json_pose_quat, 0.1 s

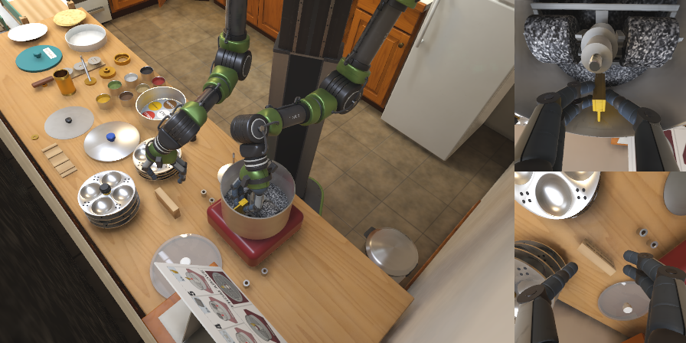R 468 -345 132, 0 0 -100, -23 97 0, 65, tips 0 -42 145, 12 41 146, -12 41 146. L 547 -77 197, 17 -20 -96, 61 79 -5, 11, tips 0 13 145, 12 -16 146, -12 -14 146. Base. Camera 1082 37 1064, -60 -10 -79, -22 97 5
{"right": {"position": [0.468, -0.345, 0.132], "rotation": [0.002, 0.115, -0.993, 0.000], "gripper": 0.065, "thumb": [0.000, -0.042, 0.145], "index": [0.012, 0.041, 0.146], "middle": [-0.012, 0.041, 0.146]}, "left": {"position": [0.547, -0.077, 0.197], "rotation": [0.115, 0.317, 0.939, -0.066], "gripper": 0.011, "thumb": [0.000, 0.013, 0.145], "index": [0.012, -0.016, 0.146], "middle": [-0.012, -0.014, 0.146]}, "base": [0.000, 0.000, 0.000]}

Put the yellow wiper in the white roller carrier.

{"right": {"gripper": 0.066, "index": [0.012, 0.042, 0.146], "middle": [-0.012, 0.040, 0.146]}, "left": {"position": [0.547, -0.077, 0.183], "rotation": [0.116, 0.317, 0.939, -0.066], "gripper": 0.000, "thumb": [0.000, 0.003, 0.141], "index": [0.012, -0.007, 0.143], "middle": [-0.012, -0.003, 0.142]}, "base": [0.000, 0.000, 0.001]}
